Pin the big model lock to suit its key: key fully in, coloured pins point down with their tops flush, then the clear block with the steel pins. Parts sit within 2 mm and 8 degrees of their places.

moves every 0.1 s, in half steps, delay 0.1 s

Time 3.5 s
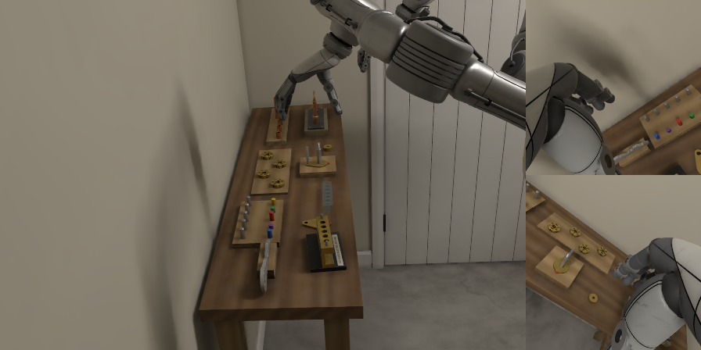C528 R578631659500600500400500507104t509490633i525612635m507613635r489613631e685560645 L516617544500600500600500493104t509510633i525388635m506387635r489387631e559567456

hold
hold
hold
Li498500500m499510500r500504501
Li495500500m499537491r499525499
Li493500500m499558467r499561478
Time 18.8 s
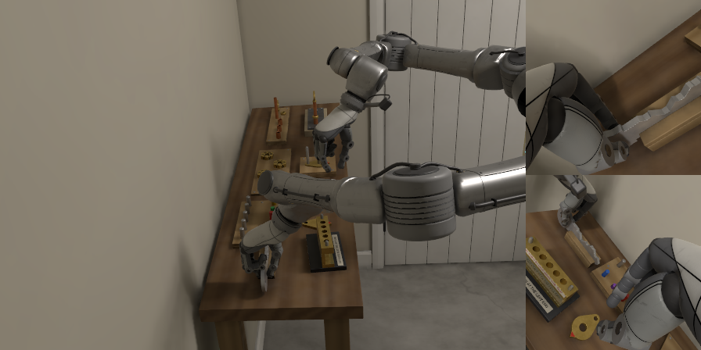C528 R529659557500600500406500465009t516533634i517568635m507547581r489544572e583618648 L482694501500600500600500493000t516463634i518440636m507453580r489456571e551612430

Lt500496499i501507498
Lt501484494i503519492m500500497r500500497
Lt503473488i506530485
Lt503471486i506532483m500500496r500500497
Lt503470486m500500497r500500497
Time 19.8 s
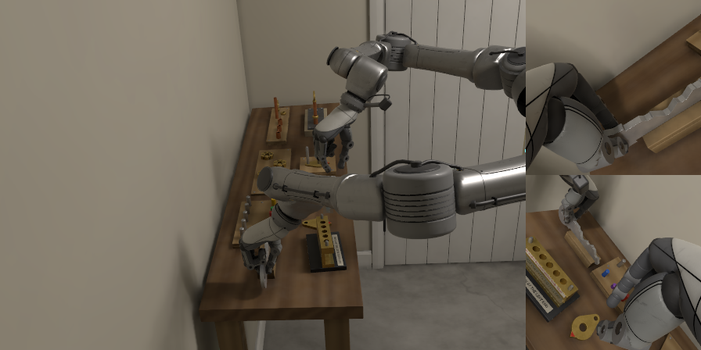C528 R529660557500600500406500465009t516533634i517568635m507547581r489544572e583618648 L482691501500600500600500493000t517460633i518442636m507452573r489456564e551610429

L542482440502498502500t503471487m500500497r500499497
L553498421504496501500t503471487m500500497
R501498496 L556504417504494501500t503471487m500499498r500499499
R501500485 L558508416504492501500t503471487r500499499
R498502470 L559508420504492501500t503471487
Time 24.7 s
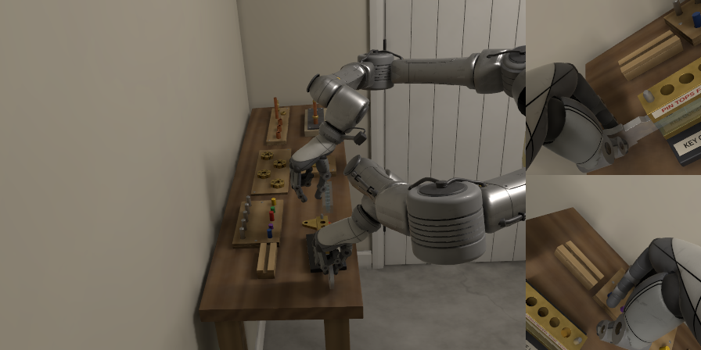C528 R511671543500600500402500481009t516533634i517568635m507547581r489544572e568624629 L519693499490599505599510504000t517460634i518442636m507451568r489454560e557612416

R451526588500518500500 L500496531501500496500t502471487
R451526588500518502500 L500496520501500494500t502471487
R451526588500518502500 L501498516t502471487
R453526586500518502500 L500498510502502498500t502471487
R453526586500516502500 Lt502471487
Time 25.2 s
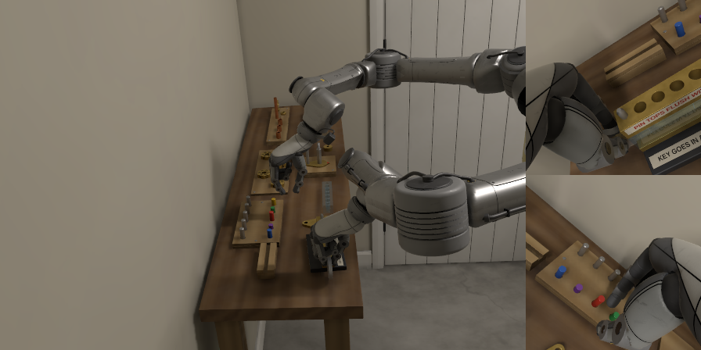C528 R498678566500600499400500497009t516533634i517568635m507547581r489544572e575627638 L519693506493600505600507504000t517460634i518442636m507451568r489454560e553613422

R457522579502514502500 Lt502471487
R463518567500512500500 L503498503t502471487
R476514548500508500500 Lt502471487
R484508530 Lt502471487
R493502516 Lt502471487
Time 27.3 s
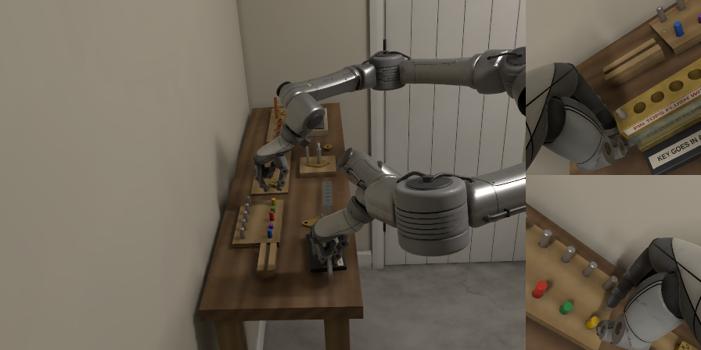C528 R488687584500600500400500507009t516533634i517568635m507547581r489544572e579630642 L519693506494600505600506503000t517461634i517441636m507451568r489454560e553613423

R502538500 Lt500500499i500500499e499496504
R502526500 L502496498t500502500i500498500
R502512500 L502486491t499507500i499491499m500501503r500501503
L503474483t498510500i498489499r500501505
L505458468504504499500t499506500i499492500m500501508r500501507
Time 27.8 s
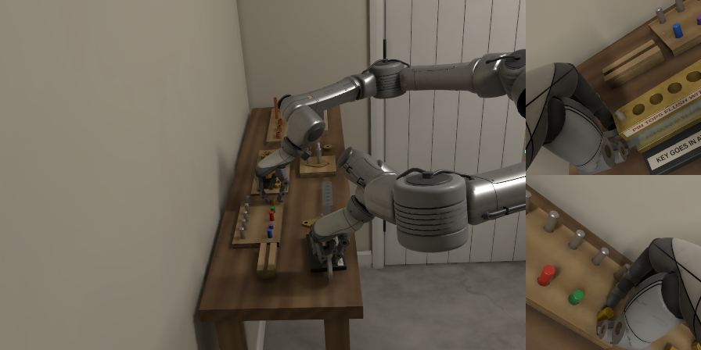C528 R488695585500600500400500507009t516533634i517568635m507547581r489544572e579635641 L519692506494600505600506503004t516465634i517437635m507452569r489454560e554612423

L507446456507510496500t500502500m500500505r500501506
L508448451513518493500t500498501m500500504r500501505
L511456455517526492500m500500502r500501504
L511466457521530491500t500499500m500500502
L512470459523532491500m500500502
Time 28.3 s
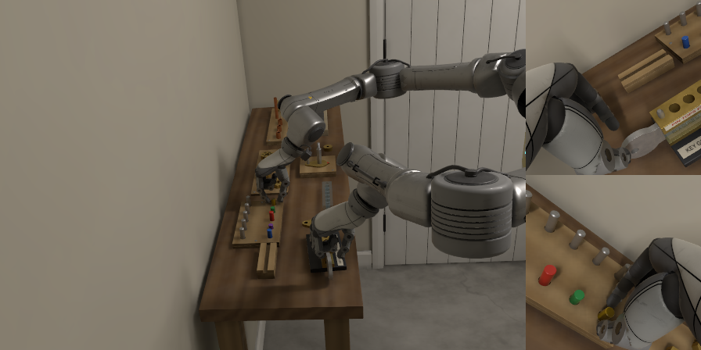C528 R488695584500600500400500507009t516533634i517568635m507547581r489544572e579635641 L520681497498599514600503492013t515470634i516429636m507453576r489456570e564604406

L514472460523532491500m500500502
L514474460523532491500m500500502
L516474458523532491500m500500502
L513474456521528491500
L509476463517522494500
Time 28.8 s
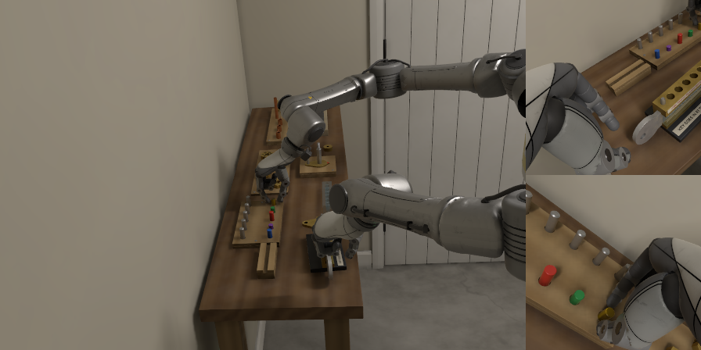C528 R488695584500600500400500507009t516533634i517568635m507547581r489544572e579635641 L524674487512595530593499464012t515469634i516429636m507453579r489456571e581603388

L507482476512514497500e528514476
L506492489e509510492
Le498506500
hold
hold
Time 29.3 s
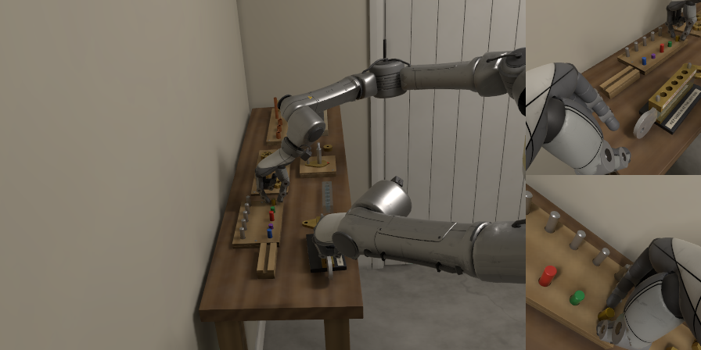C528 R488695584500600500400500507009t516533634i517568635m507547581r489544572e579635641 L526670481518592536589500454012t515469634i516429636m507453580r489456571e588605383

Rt500501500i500498500 L502498502502500500500
Rt501505500i501495500
hold
Rt501504500i501495500
Rt501504500i500495500
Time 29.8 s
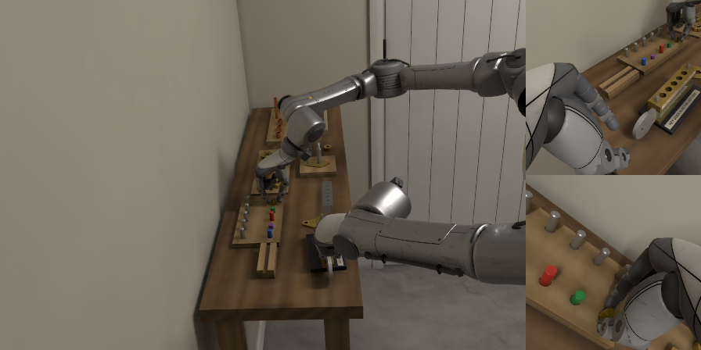C528 R488695584500600500400500507003t516536634i517564636m507547581r489544572e579635641 L526670481518591537589500454012t515469634i516429636m507453580r489456571e588605382

Rt500501499i500498499
Rt500506498i500494498m500500498r500500498
Rt501510497i502491496m500500496r500500497
R504496499t501511497i502490497r500500497
R504486499t501511497i502489496m500500497r500500497
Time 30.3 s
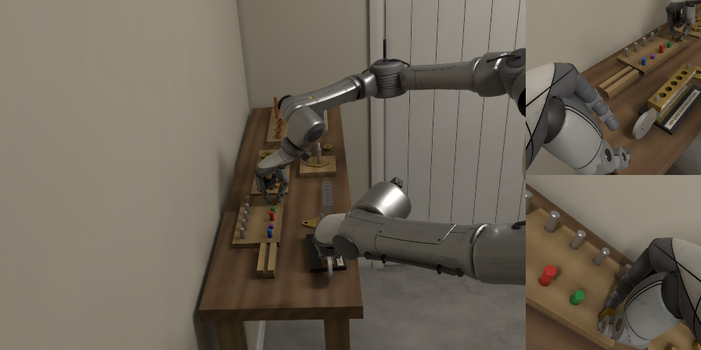C528 R488695584500600500400500507000t517538634i518562635m507547578r489544569e579635641 L526670482519591537589500454012t515469634i516429636m507453580r489456571e588605383

R502472500t500511497m500500497r500500497
R503448497t500510497m500500497r500500497
R510428488500498500500t500510497m500500497r500500497
R524424460t500510497m500500497r500501497
R538438430500496500500t500510497m500500497r500501497
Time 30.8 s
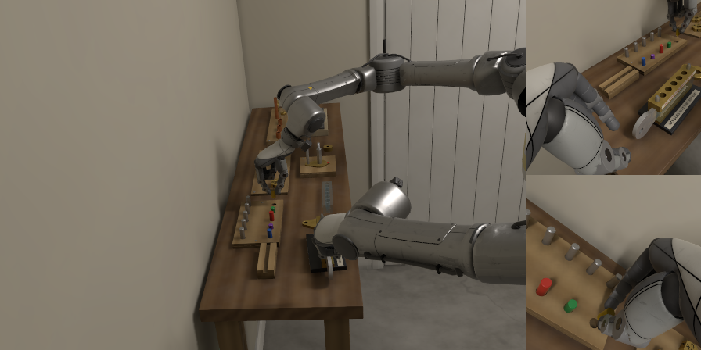C528 R489686583500600500400500506000t517538634i518562635m507547574r489544565e578630642 L526670482519591537589500454012t515469634i516429636m507453580r489456571e588605383

R550458408500494500500t500510497m500500497r500501497
R554472400500494500500t500510497m500500497
R556480400500494500500t500510497m500501497r500501498 L502498500
R556482398500494500500t500510497
R556486400500494498500t500510497r500501499e464506444
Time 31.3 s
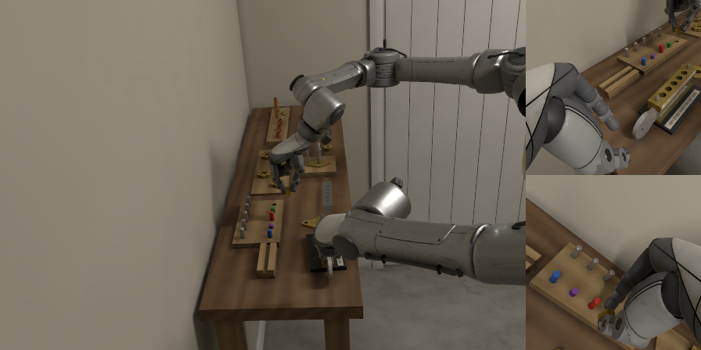C528 R500675561499600500400499502000t517538634i518562635m507548569r489545561e573625635 L526670481519591537589500454012t515469634i516429636m507453580r489456571e588605383

R556488398500494498500t500510497
R556494400t500510497
R553498405500498500500t500510497
R546510421t500510497
R535520442t500510497
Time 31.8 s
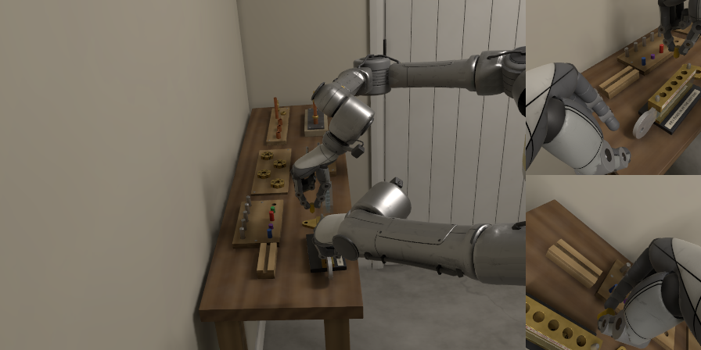C528 R514673535500600500400500499000t517538634i518562635m507549568r489546560e563625620 L526670481519591537589500454012t515469634i516429636m507453580r489456571e588605382

R520526469t500510497
R509522492t500510497
R502512502t500510497
Rt500510497
R502500502t500510497
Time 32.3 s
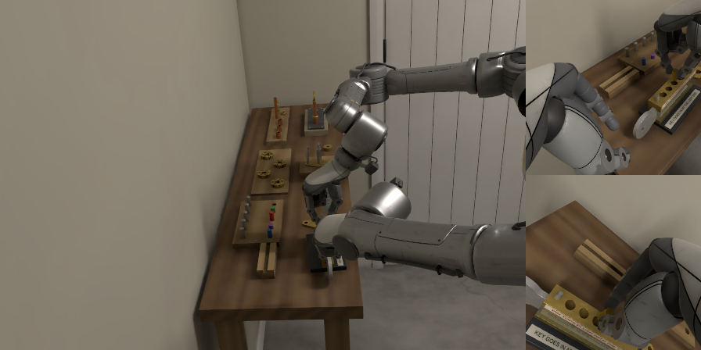C528 R518679527500600500400500498000t517538634i518562635m507549568r489546560e561628614 L526670481519591537589500454012t515469634i516429636m507453580r489456571e588605383

Rt500510497
Rt500510497
Rt500510497
R503498503t500510497
Rt500510497
R503498503t500510497
Rt500510497
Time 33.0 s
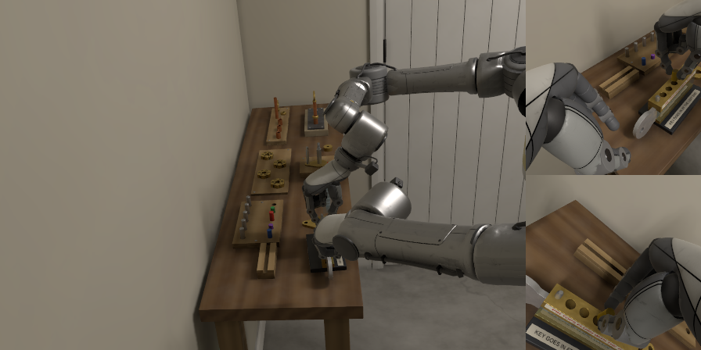C528 R518679527500600500400500498000t517538634i518562635m507549568r489546560e561628614 L526670481519591537589500454012t515469634i516429636m507453580r489456571e588605382

Rt500510497
Rt500510497
R502500502498500500500t500510497
R502504502494500501500t500511497
R503508503492500502500t500511497
R503514503t500511497
R503514503t500510496
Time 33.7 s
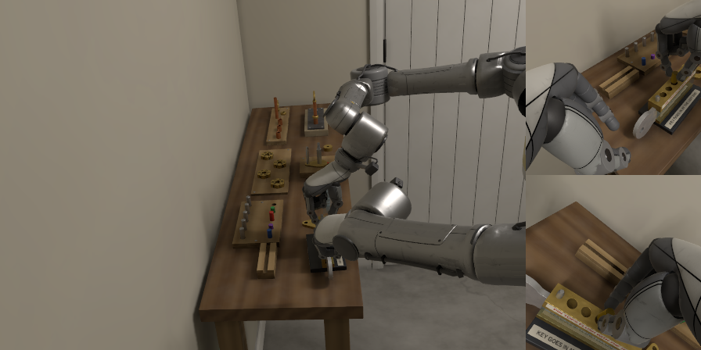C528 R519681527499600496400499498000t517539634i518562635m507549568r489546560e562631616 L526670481519591537589500454012t515469634i516429636m507453580r489456571e588605382

R502512502t500510496
Rt500510496
R502502502t500511497
Rt500511497i501490497
Rt500511497
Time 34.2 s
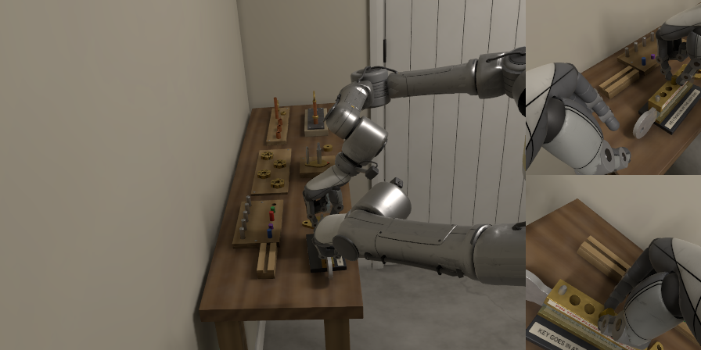C528 R519683527499600496400499498000t517538634i518562635m507549568r489546560e562632616 L526670481519591537589500454012t515469634i516429636m507453580r489456571e588605382

Rt500510497
Rt500505498i501495498
Rt500499500i501500500
Ri500501500
hold
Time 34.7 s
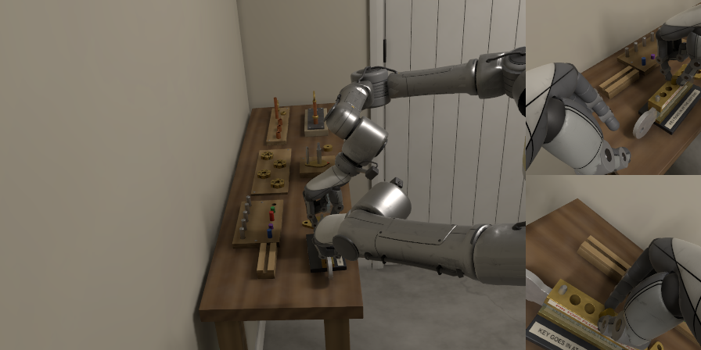C528 R519683527499600496400499498002t516537634i518563636m507549568r489546560e562632616 L526670481519591537589500454012t515469634i516429636m507453580r489456571e588605382

Rt500499500i500501500
hold
Rt499497500i499503500
Rm500500501r500499501
Ri499503500m500499505r500498505
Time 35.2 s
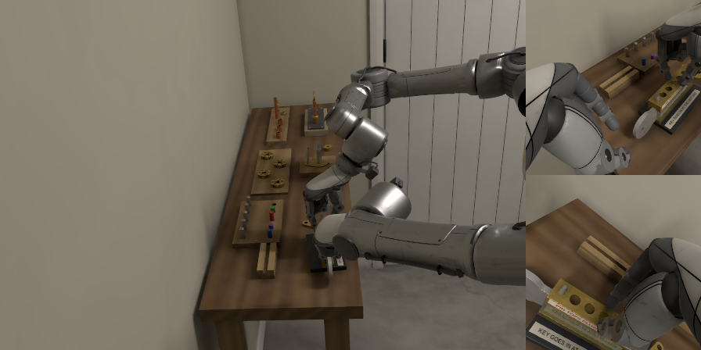C528 R519683527499600496400499498007t516534634i517566636m507549568r489546560e562632616 L526670481519591537589500454012t515469634i516429636m507453580r489456571e588605382

Rm500499504r500498508
R502492502i500501500m500499507r500499508
R502480502r500499506
R495470513m499501504e502490510
R479462535t500499500m499500502e509488523
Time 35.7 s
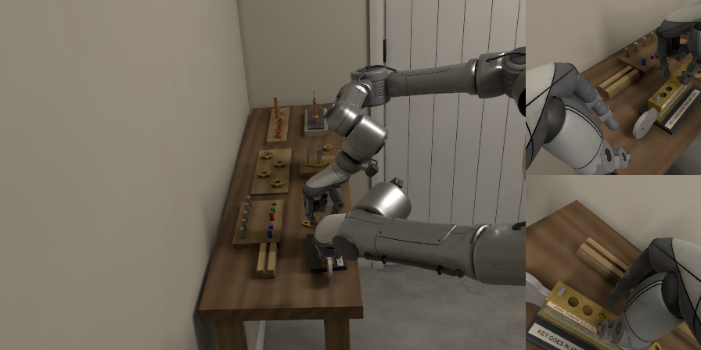C528 R518681527499600496400499498007t516534634i517568636m507547576r489543570e562631616 L526670481519591537589500454012t515469634i516429636m507453580r489456571e588605382

R463470559502502500500m500500502
R452488580502504500500m500500502
R443504590502506500500m500500502
R440508593502506500500m500500502
R442508592502506500500
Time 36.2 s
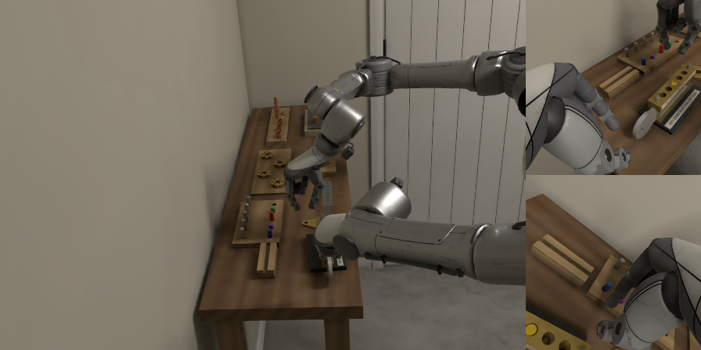C528 R507677545500600498400500501008t516533634i517568636m507547579r489543571e566627625 L526670481519591537589500454012t515469634i516429636m507453580r489456571e588605383

R442506592502506502500r500500501
R442508592502506502500
R442512592502506500500
R452528580
R464552561500502502500e510534508
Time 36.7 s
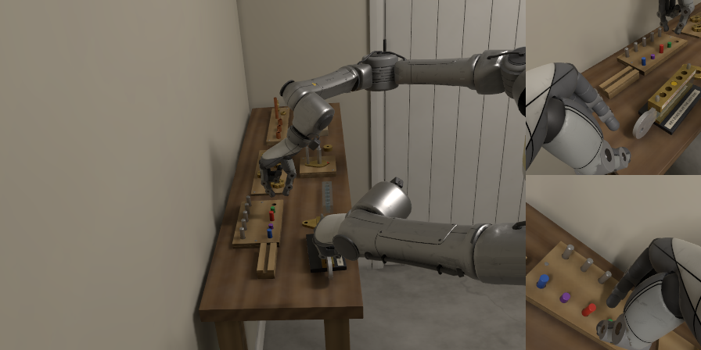C528 R491680568501600500400501506008t516533634i517568636m507547580r489543572e572627634 L526670481518591537589500454012t515469634i516429636m507453580r489456571e588605382

R481564535e506542501
R493560514e503538495
R500544502
R504532499
R504518499
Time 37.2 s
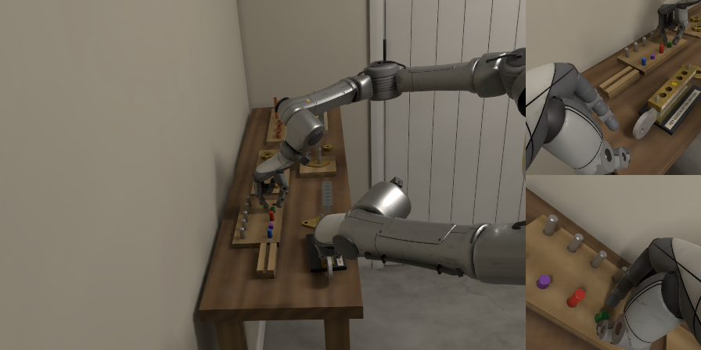C528 R487694574500600500400500507008t516533634i517568636m507547580r489543572e574634636 L526670481519591537589500454012t515469634i516429636m507453580r489456571e588605382

hold
R502500500
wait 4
R502498500
hold
hold
hold
Rt500503501i500495500
Rt501504501i501494500
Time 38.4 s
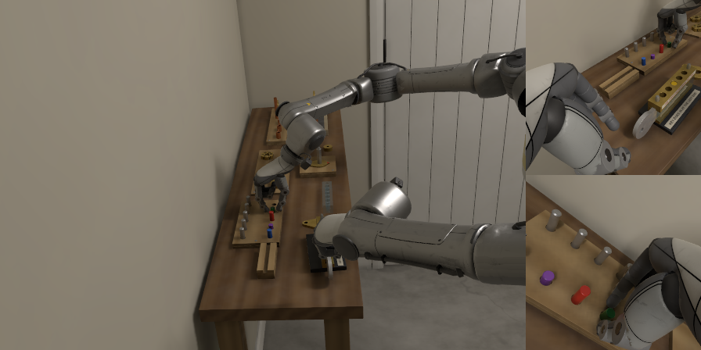C528 R487696574500600500400500507008t516533634i517568636m507547580r489543572e574636635 L526670481519591537589500454012t515469634i516429636m507453580r489456571e588605382

Rt501505500i501494500
Rt501506500i501494500
Rt500502499i500497499
Rt501506498i501494497m500500499r500500499
Rt501510497i501490496m500500497r500500497
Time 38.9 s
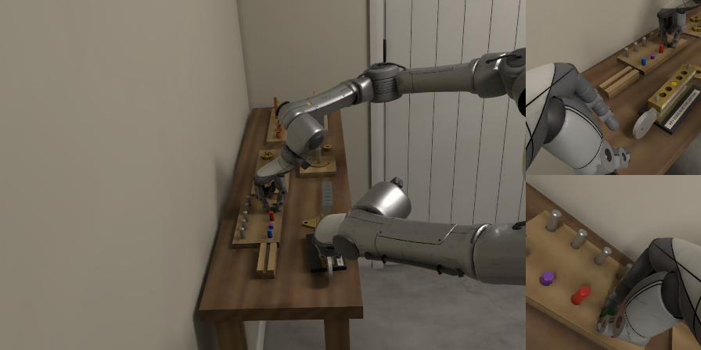C528 R487696574500600500400500507002t516537635i517562637m507547580r489543572e574636635 L526670481519591537589500454012t515469634i516429636m507453580r489456571e588605382

Rt501513496i502488496m500500496
R502490500t501512496r500500497
R502480500t501512496m500500497r500500497
R504460499t501512497m500500497r500500497
R507436494t500510497i501490496m500500497r500500497
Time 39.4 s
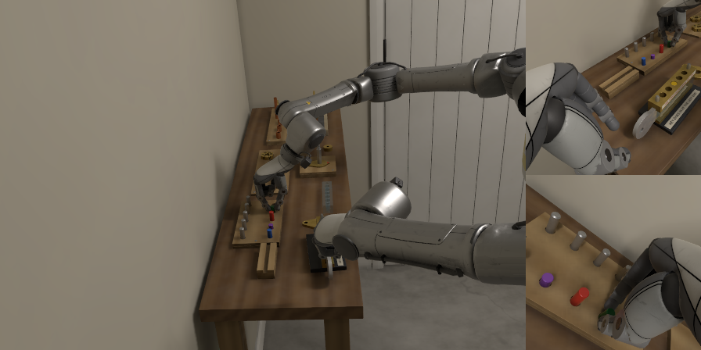C528 R487694574500600500400500507000t517538634i518561636m507547576r489543567e574635635 L526670481519591537589500454012t515469634i516429636m507453580r489456571e588605382

R517424474500498500500t500506498i501493498m500500497r500501497
R533430444500496500500t500505498i501495498m500500497
R546450419502496500500t500506498i501494498r500501499
R554466407502496500500t500508498i501493498r500501499
R558478400500494500500t501509498i501492498m500501499
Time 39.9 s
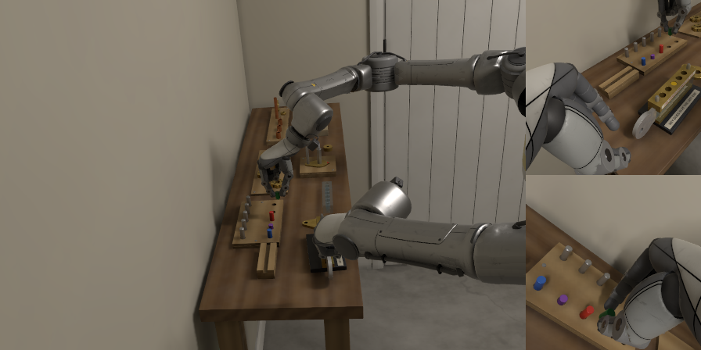C528 R493679564499600500400499505001t516537634i518561635m507548571r489544564e571627633 L526670481519591537589500454012t515469634i516429636m507453580r489456571e588605382

R558482400500494498500t500510497i501491497m500501498r500501498e468500447
R558484400500494498500t501511497i502489496e467504440
R558486400500494500500t501512496i502488495m500500498r500501498e469506439
R558490400500494500500t501512497i502488496
R558494400t501512496
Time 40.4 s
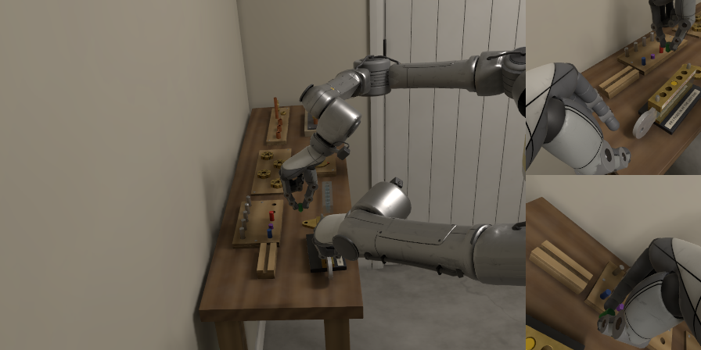C528 R507675538499600500400499500001t516538634i518561635m507549569r489546561e564626620 L526670481519591537589500454012t515469634i516429636m507453580r489456571e588605382

R551502411t501512496
R541516432t501512497
R528524457t501511497
R515526483t501510497i502489496
R506520499t500507498i501493498
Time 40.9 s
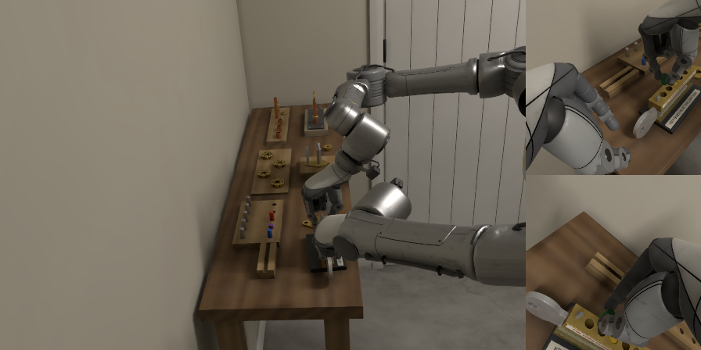C528 R518677517500600501400500498000t516538635i517561636m507548568r489546561e558627604 L526670481519591537589500454012t515469634i516429636m507453580r489456571e588605383

Rt500505498i501495498m500500501r500500501
Rt500506498m500500502r500499502
Rt500506498m500499503r500499503
Rt500506498
R502500500498500502500
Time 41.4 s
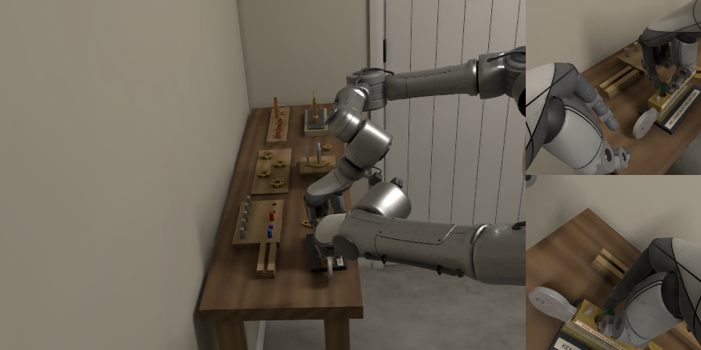C528 R519680517500600501400500498001t516538634i518561636m507548570r489545563e558629604 L526670481519591537589500454012t515469634i516429636m507453580r489456571e588605382

R504502499499500506500
R504506499502500508500
R504510499
R502512502
R503510503
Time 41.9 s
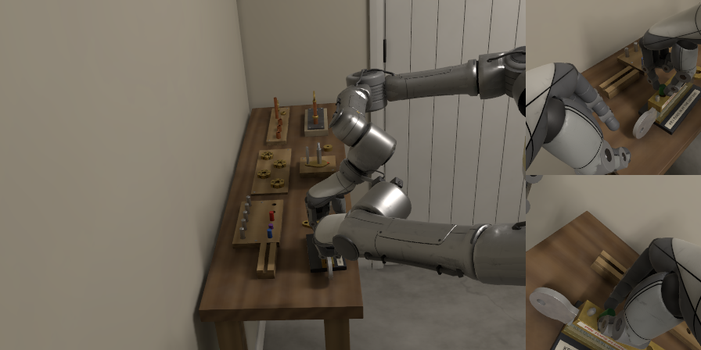C528 R519681516496600501400496498001t516538634i518561636m507547571r489545564e558629603 L526670481519591537589500454012t515469634i516429636m507453580r489456571e588605382

hold
R502502502t500506499i500494498m500500501
Rt500506499
Rt500506499
Rt500506499
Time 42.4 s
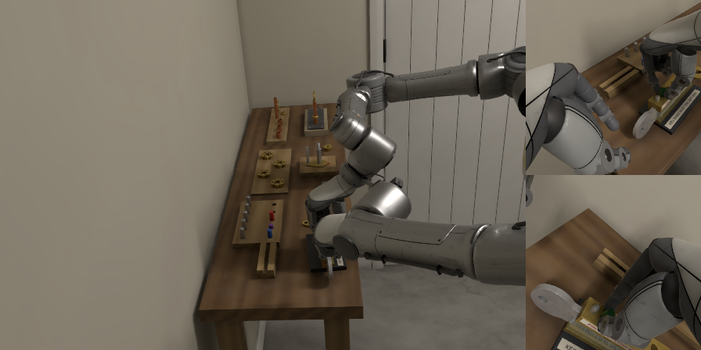C528 R519683516496600501400496498001t516537634i517561635m507547572r489545564e558630603 L526670481519591537589500454012t515469634i516429636m507453580r489456571e588605383

Rt500503499i500497499
Rt500500499i500500501
Rt500499500i500501500
hold
Rt500499500i500501499
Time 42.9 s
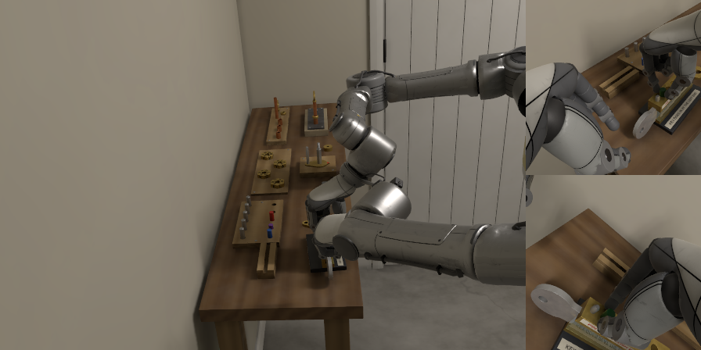C528 R519683516496600501400496498003t516536634i517562636m507547572r489545564e558630603 L526670481519591537589500454012t515469634i516429636m507453580r489456571e588605383

Rt500499500i500502500
Rt499496500i499504500
Rt499497500i499505500m500500502r500499502
Rt500499500r500499505
Rm500500502r500499506
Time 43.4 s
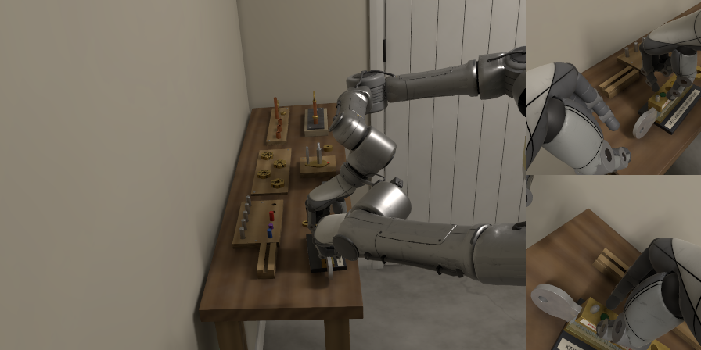C528 R519683516496600501400496498008t516532635i517566635m507547573r489545564e558630603 L526670481519591537589500454012t515469634i516429636m507453580r489456571e588605383

R502492502m500500502
R502480502m499500502r500500503
R495470513m499500502
R480462533m500500502
R465470557500502500500m500500502e512488547
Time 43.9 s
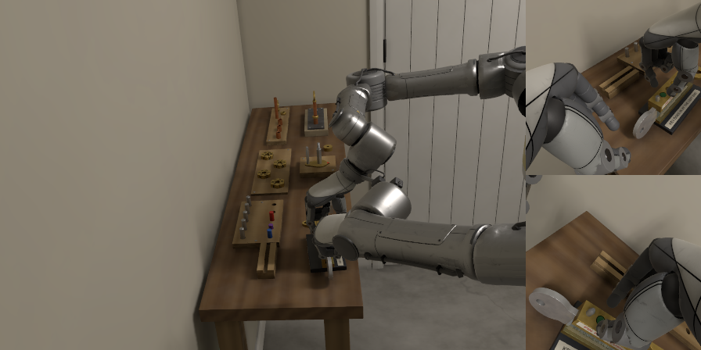C528 R518680517496600501400496498009t516533635i516568635m507547576r489544571e558628604 L526670481519591537589500454012t515469634i516429636m507453580r489456571e588605383

R451488578500504498500m500500502e518500557
R443504590499506496500m500500502e523508561
R440506593m500500502
R442506590500506498500m500500502
R443506590500506498500
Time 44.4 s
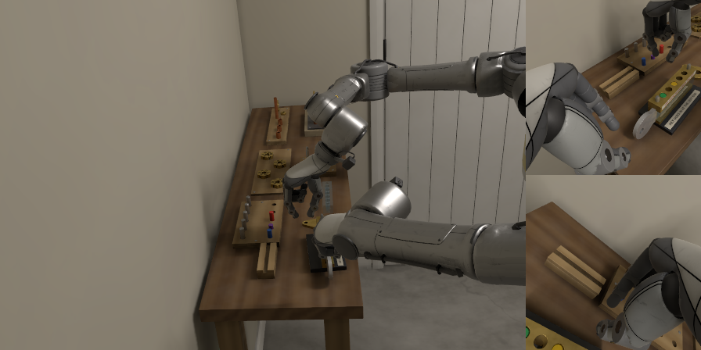C528 R505677536498600501400498501008t516533635i516568635m507547579r489544571e563627618 L526670481519591537589500454012t515469634i516429636m507453580r489456571e588605382

R442506590498506498500
R442510592498506498500
R448522583
R459540568
R475552544
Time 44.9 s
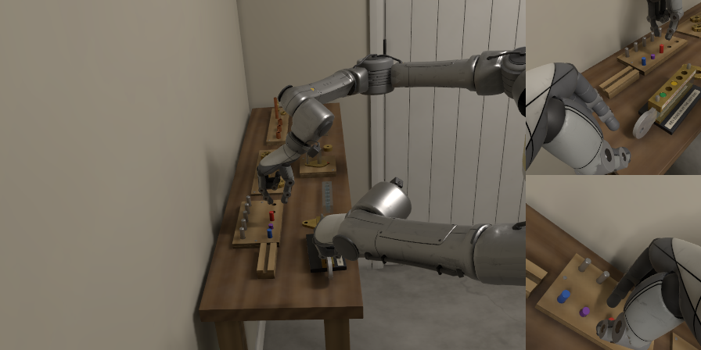C528 R490680558500600500400500506008t516533635i516568635m507547580r489544571e568627628 L526670481519591537589500454012t515469634i516429636m507453580r489456571e588605382

R488552521500502502500
R499542506e500534492
R502530502e501526494
R504518499
hold
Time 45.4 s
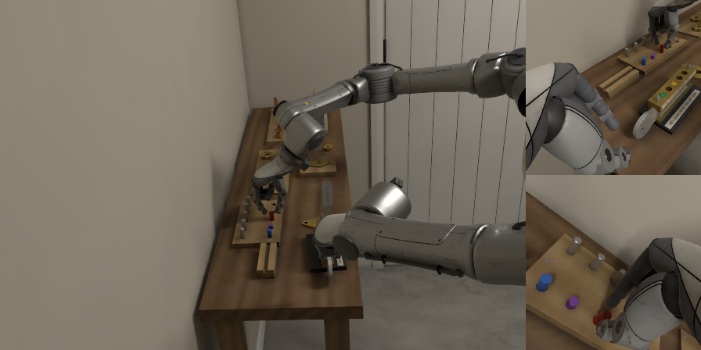C528 R486692564500600500400500507008t516533635i516568635m507547580r489544571e570634629 L526670481519591537589500454012t515469634i516429636m507453580r489456571e588605382

hold
hold
R502498502t501505500i500497500
Rt501506500i500495500
Rt501506500i501495500
Rt501505500i501495500
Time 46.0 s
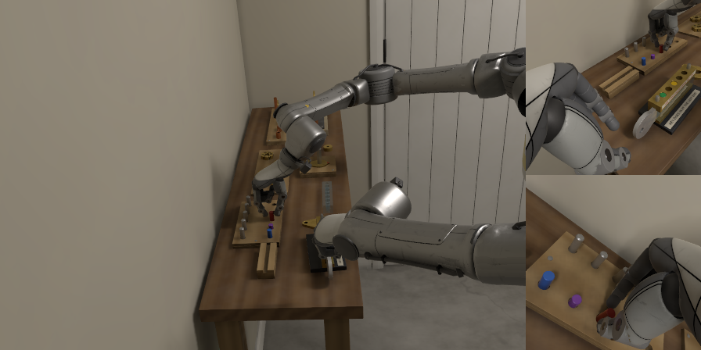C528 R486693564500600500400500507004t516537635i517566636m507547580r489544571e570635629 L526670481519591537589500454012t515469634i516429636m507453580r489456571e588605382

Rt500502499i500498499
Rt501506498i501494498m500500499r500500499
Rt501510496i501491496m500500496r500500497
Rt501512496i502489496
R502492502t501511496m500500497r500500497
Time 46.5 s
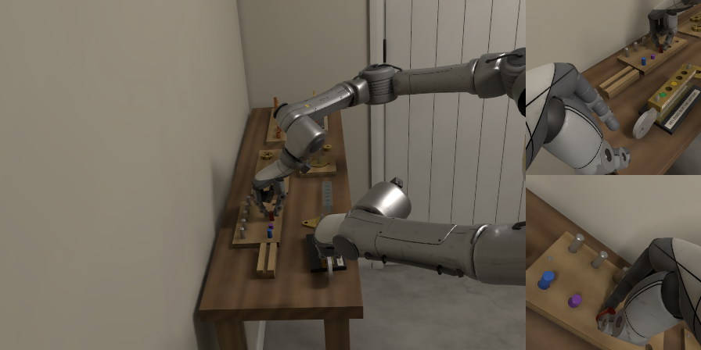C528 R486693564500600500400500507000t517539634i517563635m507547579r489544570e570635629 L526670481519591537589500454012t515469634i516429636m507453580r489456571e588605382

R502480502t501511497m500500497r500500497
R504458499t501511497m500500497r500500497
R507436494500498500500t501511497m500500497r500500497
R520424477t501511496m500500497r500501497
R539426453500496500500
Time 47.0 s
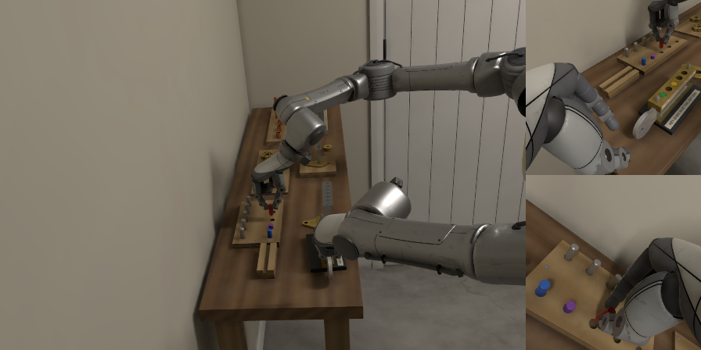C528 R487686564500600500400500506000t517540634i517563635m507547574r489544565e569631630 L526670481519591537589500454012t515469634i516429636m507453580r489456571e588605382

R556442429500494500500t501511496m500500497r500501497
R566458414500492500500
R571474409500494498500t501511497m500500497r500501498
R572482407500494498500e476502454
R573488409500494498500t501511497m500501498
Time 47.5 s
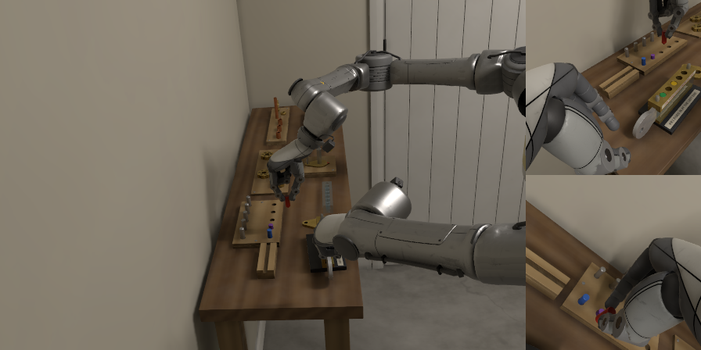C528 R500673546499600500400499502000t517540634i517563635m507548570r489546561e566623624 L526670481519591537589500454012t515469634i516429636m507453580r489456571e588605382

R571492411500494500500
R565504421
R552516436
R534524460
R519526482500500498500
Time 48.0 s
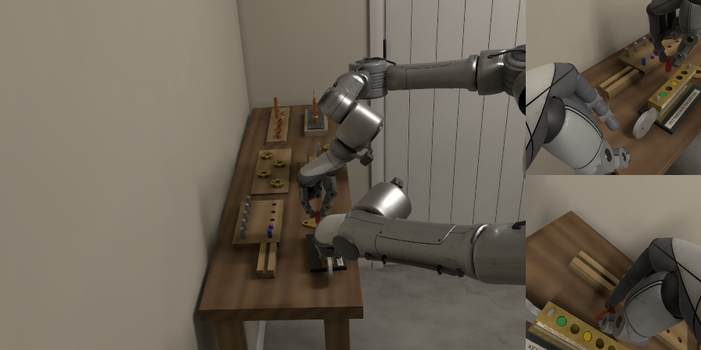C528 R517673524499600500400499498000t517540634i517563635m507549568r489546561e560624611 L526670481519591537589500454012t515469634i516429636m507453580r489456571e588605383

R505518497
R502508502
hold
hold
hold
